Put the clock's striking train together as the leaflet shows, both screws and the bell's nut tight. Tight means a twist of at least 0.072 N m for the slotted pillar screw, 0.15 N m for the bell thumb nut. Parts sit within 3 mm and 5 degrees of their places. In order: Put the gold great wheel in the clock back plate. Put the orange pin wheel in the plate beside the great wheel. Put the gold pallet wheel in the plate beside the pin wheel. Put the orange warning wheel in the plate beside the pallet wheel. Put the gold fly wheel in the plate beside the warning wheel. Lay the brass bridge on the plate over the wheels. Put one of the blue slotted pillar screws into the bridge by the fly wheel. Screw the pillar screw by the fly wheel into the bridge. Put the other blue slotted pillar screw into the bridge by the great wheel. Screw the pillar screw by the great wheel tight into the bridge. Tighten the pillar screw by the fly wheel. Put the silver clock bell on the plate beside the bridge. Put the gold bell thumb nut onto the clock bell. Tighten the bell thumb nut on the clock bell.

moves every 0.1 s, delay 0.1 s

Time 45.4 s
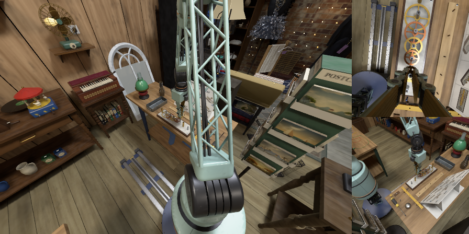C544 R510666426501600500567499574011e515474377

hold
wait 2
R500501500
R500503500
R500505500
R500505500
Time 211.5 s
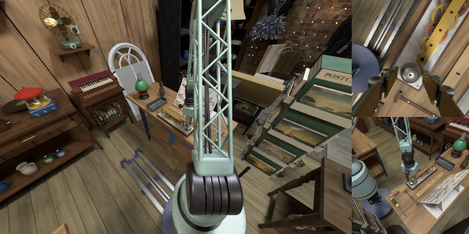C544 R526685412500600500534500594066e526485390

R500490500
hold
hold
hold
B498500500
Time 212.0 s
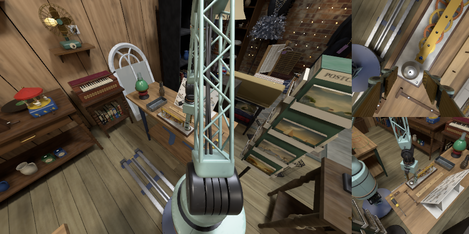C544 R526680412500600500534500594066e526481386

B489500500
B477500500
B464500500
B454500500
B446501500
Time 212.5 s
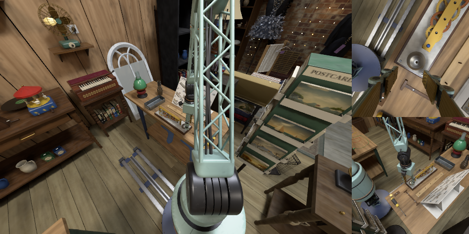C544 R526681412500600500534500594066e524481387

B441501500
B439500500
B441500499
B447500499
B454500500
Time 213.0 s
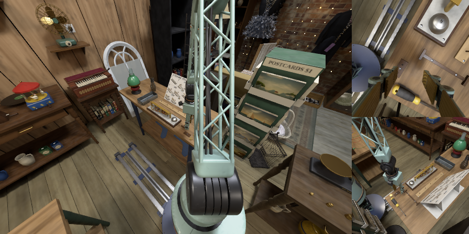C544 R526680412500600500534500594066e524481388

B463500500
B475500500
R500500501 B488500500
hold
hold
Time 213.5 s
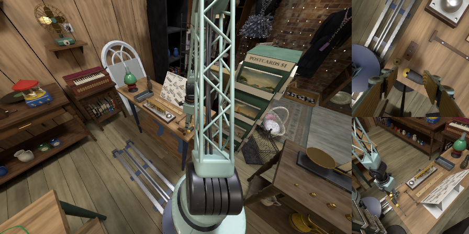C544 R526680412500600501534500594066e526481386

hold
hold
hold
R498503497500487500472
R496505494500474500500
